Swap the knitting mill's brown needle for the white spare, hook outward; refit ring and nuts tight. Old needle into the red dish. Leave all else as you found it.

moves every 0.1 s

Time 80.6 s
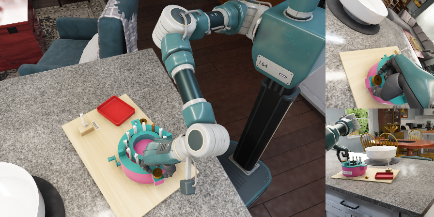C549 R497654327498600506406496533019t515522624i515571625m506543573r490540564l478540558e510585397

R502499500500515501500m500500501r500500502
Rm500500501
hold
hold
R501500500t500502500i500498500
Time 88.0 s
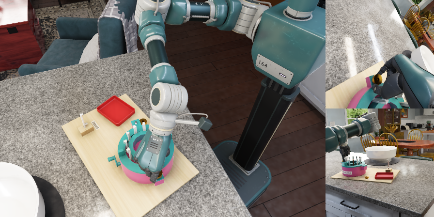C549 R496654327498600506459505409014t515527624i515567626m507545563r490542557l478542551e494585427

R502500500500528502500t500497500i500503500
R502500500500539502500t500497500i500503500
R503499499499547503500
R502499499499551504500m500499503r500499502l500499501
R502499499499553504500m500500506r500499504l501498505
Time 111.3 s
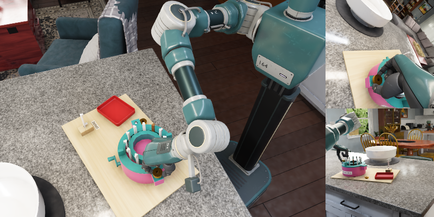C549 R497654327498600507401497511011t516529624i515565625m507543572r490540564l479539557e509583399

R500499501501449497500t500513496i502487496m500500497r500500497l501500497
R501499501501446497500t499511497i501490497m500500497r500500497l501500497e477493543
R501499500501445497500m500500497r500500497
R501499500501445497500t499513497i501489497m500500497r500500497l500500498
R501499500501448497500m500500497r500500497l500500498
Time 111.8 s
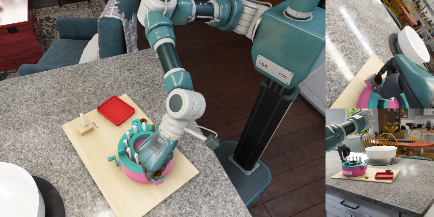C549 R496654327498600507434504425011t516529624i515565625m507543567r491540559l479539554e497581420

R501499500501458497500t499511497m500500497l500501498
R500499500500471498500t499509498i502491498m500500497r499501498
R500499500500485499500t498507498i501493499m500501498l500501499
Rt498505498i501495499r500502500l500501500
Rt498504499i501496499m500501501l500501501
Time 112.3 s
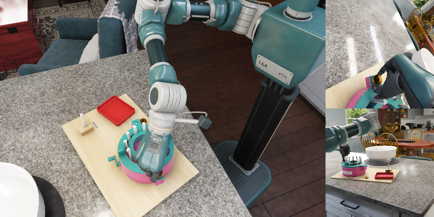C549 R496654327498600507465505407012t516528624i515566625m507544564r490541557l479541552e494585428

Rt498503499i501497499m500500503r500501502l500500502
Rt498503500i500498500
R501500500500501500500t500501500i500499500m500500499r500499500l500500499
R501500500500502500500t500500499i499500500r500500499
R502501500500506500500t500499500i500501500
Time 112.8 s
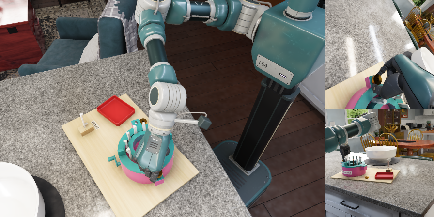C549 R496654327498600506462505407014t517527624i515567625m507544564r490541558l478541552e494585428

R502500500500511500500t500498500i500502500m500500499r500500499
R503500500500522501500t499497500i500503500
R503499500500534502500t500497500i500503500m500500501r500500501l500500501
R503499499499544503500t499498500m500499505r500498503l500500503
R502499499499550504500m500500506r500498503l500499503e518491462
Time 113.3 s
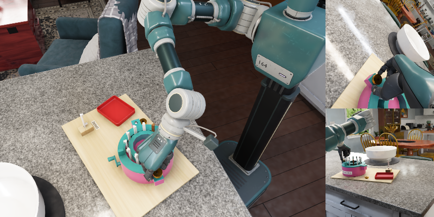C549 R496654327499600506420503440018t516523625i515570625m507544567r490540560l478541554e497581420

R501500500499552504500m499500506r500499505
R502499500499553504500m499500505r500501504l501498503
R502500500499553503500r500501503l501499503
R502499499499552503500m500500502r500500502l501499503
R503500500500541502500r500500502
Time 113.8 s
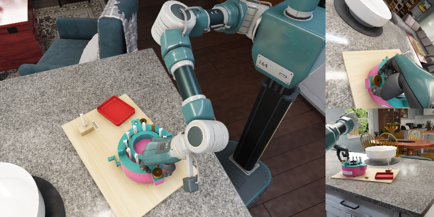C549 R496653327498600506404497528019t515523625i515571625m506544573r490540565l479539558e509583399

R503500500500528502500m500500501
R502500501500515501500l500501501
hold
hold
hold
R501500500500499500500t500503500i500497500
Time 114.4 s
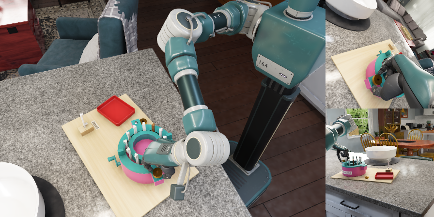C549 R497653327498600506411496545019t515523625i515571625m506543574r490540566l479539559e513585394

R501500500500498500500t500505500i500495500
R501499500500496500500t500504499i500497499
R501499501500492500500t500508498i500492498m500500499r500500498l500500499
R501499501501480499500t500502500i500498500m500500501r499500500l500499500
R501499501501467498500t500506499i501494499m500500499r500500499l500500499
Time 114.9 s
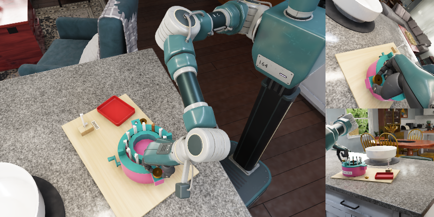C549 R497654327498600507405496532012t516528624i515566625m506543574r490540565l479539559e511584396

R500499501501455497500t500511497i502488497m500500497r500500497l500500497
R500500501501449497500t500513496i502486496l501500497
R501500501501446497500t500514496m500500497r500500497l501501497
R501500501501446497500m500500497r500500497l501501498
R501500500501446496500m500500497l500500498
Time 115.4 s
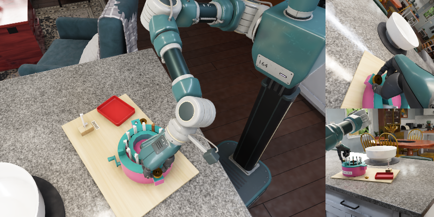C549 R496654327498600507415502447011t516529624i516565625m506543569r490540561l479540555e499580416

R501500500501448496500m500500497r500500497l500500498e484509536
R501499500500458497500
R501499500500471498500m500500497r500501497l500501498
R501500500500485499500
Rt499512497i501488497m500501497
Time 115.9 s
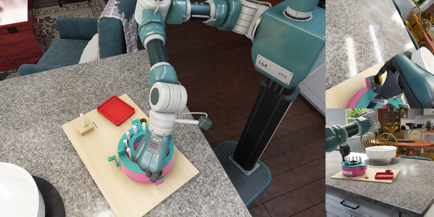C549 R496654327498600506464505407011t517529624i516565625m506544565r490541557l479541552e494584428

Ri501489497r499501499l500501499
Rt498511497
Rt499508498i501492498
R501500501500501500500t500503499i501497499r501500500
R501500501500502500500t500499500i500501500l500499501
R501500501500506500500t500499500i500501500
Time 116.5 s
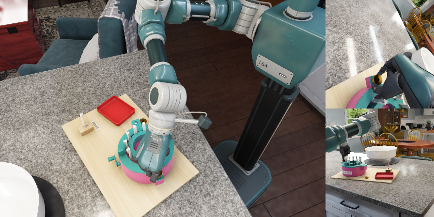C549 R496654327498600506463505407013t516528624i515566625m506545563r491542556l478541551e494584428

R501500500500511501500t500498500i500501500
R502499500500522502500t500497500i500502500
R503499499500534502500t500497500i500503500
R503499499499544502500i500502500
R503500499499550503500t500498500m500499504r499500503l501499502
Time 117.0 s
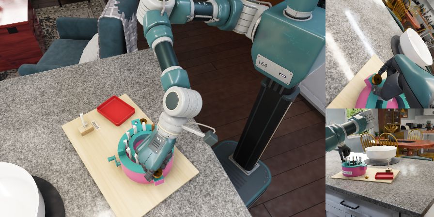C549 R496654327499600506425503434018t516524624i515570625m506545563r491542557l478541552e497581420

R502499500499552504500t499499500m500498507r499499504l501499504e522495457
R502499500499553504500t499499500i500501500m500499507l500499503
R502499499499553503500m500500506r500499505
R502500499500551503500m500500502l500500502
R502500500500541502500m500500502r500500504
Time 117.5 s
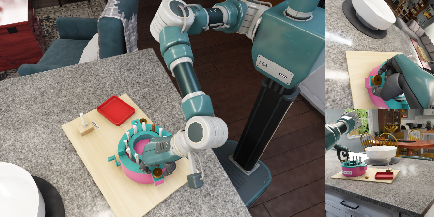C549 R496653327498600506402497520019t515523624i515571625m506543572r490540563l478539556e509582399

R503500500500529502500m500501502r500500502
R502499501500515501500r500500502l501500502
hold
hold
Rl500500501
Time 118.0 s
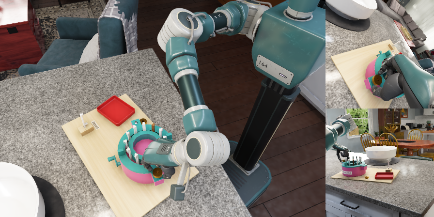C549 R497653327498600507411495545019t515523624i515571625m506544574r490540566l479539559e513585393

Rt500502500i500499500
Rt500504500i500496500
R501500500500499500500t500504500
R501500500500496500500t500504500i500496500
R501500500500492500500t500504500i500496500
R501499501500480499500t500499500i500498500
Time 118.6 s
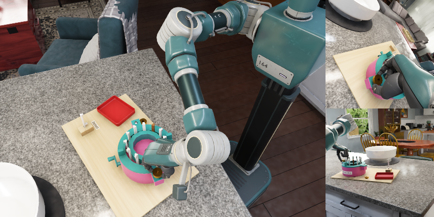C549 R497654327498600507408496540013t516528624i515567625m506544574r490540566l479539559e512584394

R501499501501466498500t500504499i500496499r500500499
R501499502501455497500t500510497i501491497m500500497r500500497l500500497
R501499501501449497500t500514496i502487496l501500497
R501500501501447497500i502488497m500500497r500500497
R501499500501446497500i502488497m500500497r500500497l501501498
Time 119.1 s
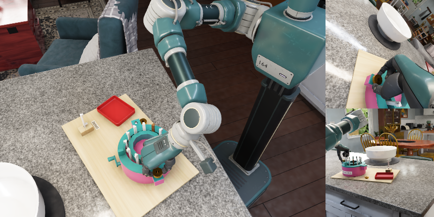C549 R496654327498600507407501464011t516529624i516565625m507544571r490540563l479539557e502580412

R501499500501446496500m500500497r500500497l501500498
R501499500501447496500m500500497r500500497l500500498
R500499500500458497500m500500497r500500497l500500498e488510527
R501498500500471498500
R501498500500485499500t499513497m500500497r500501498l500501498
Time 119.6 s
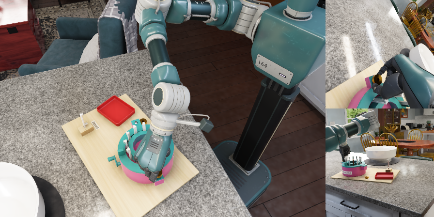C549 R496653327498600507460505408011t517529624i516566625m507544566r490540559l479540553e494583427

hold
hold
R501499500m500501498r499501499l500501499
Rt499510497i501490497m500501499r500501499
R501499500500501500500t499503499i500497499
R501500500500503500500t500499500i500501500m500499501r500499501l500499501
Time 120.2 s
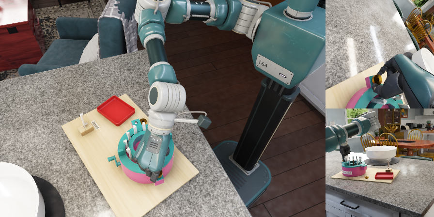C549 R496653327498600506464505407012t517528624i515565625m507545563r490541557l478542551e494584428

R501500500500506501500t500499500i500502500r500499501
R502500500500511501500t500499500i500502500
R502500500500522501500t500498500i500502500
R503500500500534502500t500497500i500502500
R503500500500544503500t499496500m500500504r500500502l501500502
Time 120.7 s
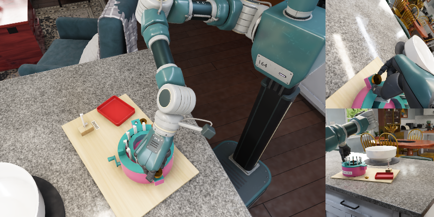C549 R496654327499600507437504422016t517525625i515569625m507544564r490540558l478540552e496581423

R503500499499549503500i500501500m500500506r500500504l501499504
R502499499499552503500t499499500i500501501m500500506r500499504l500499503
R502499500499553504500m500500506r500500502e525500455
R502499500499554504500t499500500i500501500m500500502r500500502l500500502
R502499500499552503500m500500502r500500502
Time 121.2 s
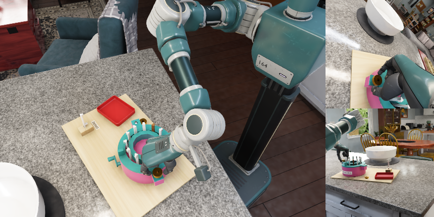C549 R496653327498600506400498502019t515523625i515570626m507543572r491540562l478539556e507580403

R502500500500541502500m499500502
R502501501500528502500r500500502l500500502
R502500501500514501500m500500501
R502500501500505500500
Rr499500501l501500501
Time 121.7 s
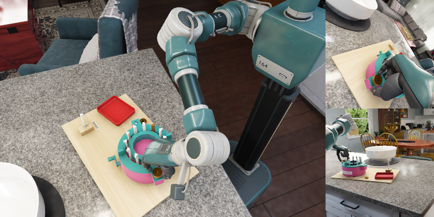C549 R497653327498600506411496545020t515523624i515571625m506543574r491540565l478539559e513585394

hold
Rt500503500i500498500
Rt500505500i500496500
R501499500500498500500t500505500
R501499500500496500500t500505500i500496500
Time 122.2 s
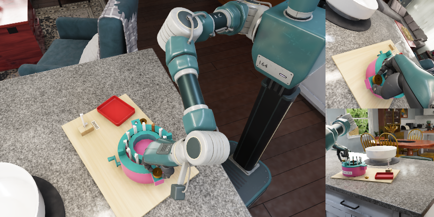C549 R497653327498600506410496543013t515527625i516568625m506543574r490540566l479539560e513585394

R501499500500492500500i500496500
R501500501501480499500t500504499i500497499
R501500501501467498500t501509497i501492497m500500498r500501498l500500498
R501499501501456497500t501514496i502487496m500500497r500500497
R501499501501449497500m500500497l501500497
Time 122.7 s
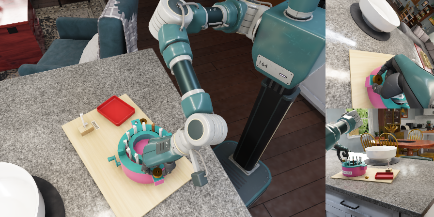C549 R497654327499600507400499493010t516529624i516566625m507543572r490540564l479539558e507581403

R501499501501446497500m500500497r500500497
R501499501501446497500t500513496m500500497r500500497l501501498
R501499500501446497500m500500497r500500497l500500498
R501499500501447497500
R500498500500458497500m500500497r500501497l500500498
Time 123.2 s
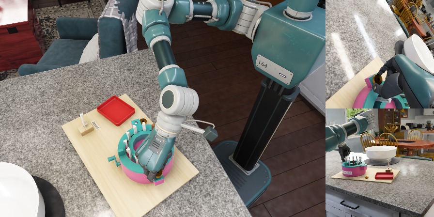C549 R496654327498600507448505415010t516529624i516566625m507544567r490540560l479540555e496582424

R500498500500471498500
R501498499500485499500m500500497r500501498l500501498e497504507
hold
Rt498513496m500501498r500501498l500501498
hold
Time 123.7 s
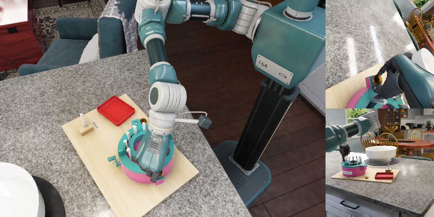C549 R496653327498600506465505407011t516529624i516565625m507544563r490541557l478541552e494584428

Rt499510498i501491498
R501499500500501500500t500503499i500497499r500500501l500500501
R501500500500503500500t501500500i500501500m500499501
R501500500500506500500t500499500i500502500
R501500500500511500500t500499500i500502500
